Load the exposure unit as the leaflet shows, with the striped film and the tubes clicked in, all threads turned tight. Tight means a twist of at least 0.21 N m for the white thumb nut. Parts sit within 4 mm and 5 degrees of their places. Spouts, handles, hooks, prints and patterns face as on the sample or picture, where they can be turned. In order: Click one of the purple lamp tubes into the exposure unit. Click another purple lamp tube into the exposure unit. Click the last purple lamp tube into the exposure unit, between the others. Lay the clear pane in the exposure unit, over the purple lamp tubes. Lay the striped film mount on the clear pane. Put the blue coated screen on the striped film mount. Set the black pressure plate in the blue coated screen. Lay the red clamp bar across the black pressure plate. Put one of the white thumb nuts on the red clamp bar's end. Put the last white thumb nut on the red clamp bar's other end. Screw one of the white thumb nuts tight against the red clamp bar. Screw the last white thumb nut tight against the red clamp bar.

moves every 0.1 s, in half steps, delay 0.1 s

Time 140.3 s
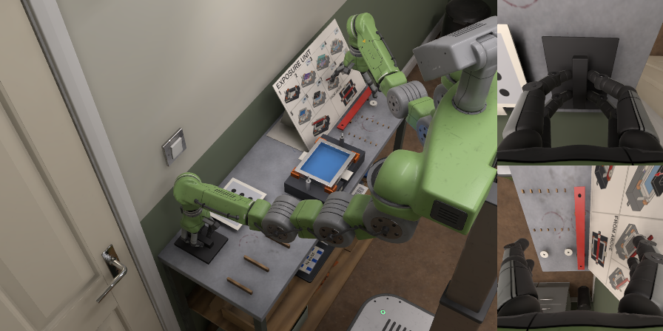C550 R569856633500600500417500556126t518420644i518581642m482583642r482417642e596809562 L433885498500600500443500418020t518518647i518482647m482482647r482517647e500813461

Rt500509502i500488503m500487504r500513504 L502500496t500481493i500523490m500523490r500477490
Rt500506501i500490502m500489502r500511502 L502498496t500473487i500536480m500536480r500465480
Rt500503500i500488500m500489500r500511500 L504490497500502500500t500473486i500538477m500538477r500463477
Rt500503500i500488500m500489500r500511500 L508480502i500538477
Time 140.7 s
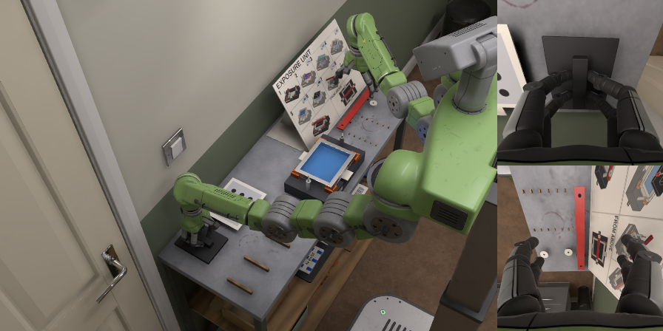C550 R569856633500600500417500556122t518430647i518568647m482569647r482431647e596809562 L433885498500600500443500418016t518515646i518483646m482483646r482515646e500813461

Rt500505500i500489500m500489500r500511500 L519468507500506500500r500464478
Rt500510500i500489500m500488500r500511500 L532458516500514500500m500537478
Rt500510500i500488500m500489500r500511500 L551450528500522500500
Rt500510500i500489500m500489500r500511500 L568444539500530500500
